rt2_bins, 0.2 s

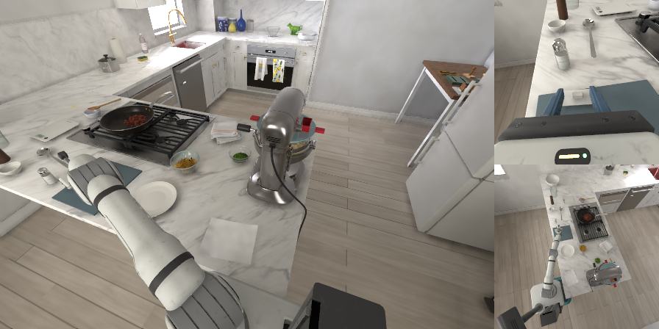R 917 -283 52, 82 -9 -57, -10 -100 1, 49. Base. Head -70 42. Camera -47 71 731, 25 -70 -67, -94 -34 0

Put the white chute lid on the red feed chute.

0 132 127 119 128 128 128 140 128 128 128 128 128
